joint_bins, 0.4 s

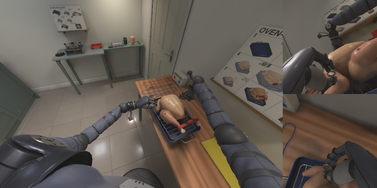R joints 59 4 -38 46 26 -82 90, 715 -92 978, 1 53 -85, 48 -75 -46, 15, tips 15 31 124, 23 62 125, 6 62 125, -10 41 62, -22 40 57. L joints 12 28 -24 86 128 -36 -92, 554 89 979, 42 -71 -56, -39 42 -82, 15, tips 15 -32 124, 23 -62 125, 6 -62 126, -10 -40 63, -22 -40 57. Torso joints 820. Base. Camera 126 29 1533, 65 25 -72, 35 -94 0

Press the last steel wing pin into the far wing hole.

135 128 130 120 130 127 123 41 128 128 128 128 128 128 128 128 128 128 128 129 128 128 129 125 137 129 140 130 132 135 42 128 128 128 128 128 128 128 128 128 128 128 130 129 128 129 128 128 128 128
